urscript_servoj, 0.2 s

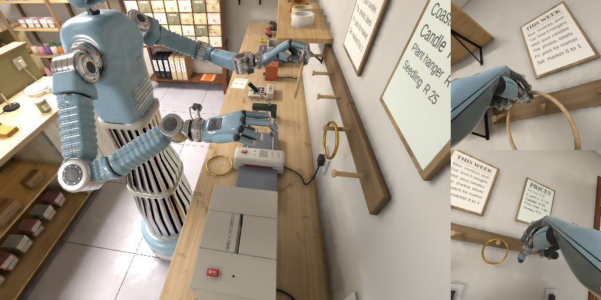R joints 10 50 -9 119 -11 -37 81, 589 -274 1318, 71 26 -65, 70 -26 66, 36, tips 16 63 127, 26 115 128, 7 115 127, -9 63 71, -20 61 63. L joints 44 40 -41 92 -38 -48 106, 718 152 1333, 80 -19 -57, -60 -25 -76, 0, tips 16 -86 124, 25 -91 128, 7 -92 127, -10 -65 58, -22 -62 52. Torso joints 634. Camera 588 -759 1726, -15 70 -70, 98 17 -5
servoj([0.1820, 0.8656, -0.1586, 2.0832, -0.1983, -0.6508, 1.4221]) # right
rq_move(170) # right
set_thumb([0.016, 0.063, 0.127]) # right
set_index([0.026, 0.115, 0.128]) # right
set_middle([0.007, 0.115, 0.127]) # right
set_ring([-0.009, 0.063, 0.071]) # right
set_little([-0.020, 0.061, 0.063]) # right
servoj([0.7630, 0.6967, -0.7177, 1.6049, -0.6622, -0.8330, 1.8503]) # left
rq_move(255) # left
set_thumb([0.016, -0.086, 0.124]) # left
set_index([0.025, -0.091, 0.128]) # left
set_middle([0.007, -0.092, 0.127]) # left
set_ring([-0.010, -0.065, 0.058]) # left
set_little([-0.022, -0.062, 0.052]) # left
set_torso([0.634])

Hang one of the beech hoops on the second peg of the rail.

set_little([-0.020, 0.061, 0.062]) # right
servoj([0.7614, 0.6962, -0.7182, 1.6063, -0.6636, -0.8349, 1.8502]) # left
rq_move(254) # left
set_thumb([0.017, -0.093, 0.121]) # left
set_index([0.024, -0.085, 0.126]) # left
set_middle([0.006, -0.087, 0.126]) # left
set_little([-0.021, -0.062, 0.051]) # left
